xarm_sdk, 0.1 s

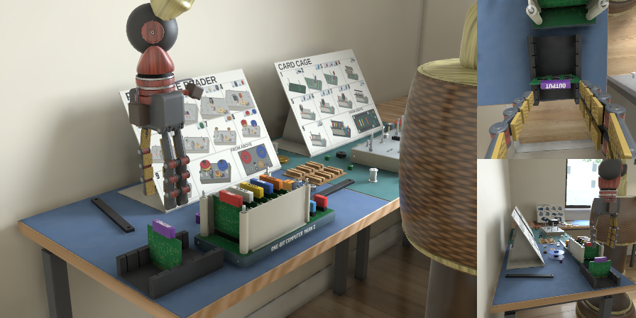R 461 467 167, 0 -1 -100, -99 13 0, 66. Base. Camera -224 1118 538, 59 -74 -32, -79 -62 -1
arm.set_servo_cartesian([460.8, 467.2, 166.9, 179.9, -0.5, -97.6])
arm.set_gripper_position(422)
base.move(0.0, 0.0, 0.0)

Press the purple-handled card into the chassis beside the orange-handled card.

arm.set_servo_cartesian([461.0, 465.7, 157.6, 180.2, 0.4, -97.7])
base.move(-0.1, -0.1, 0.0)
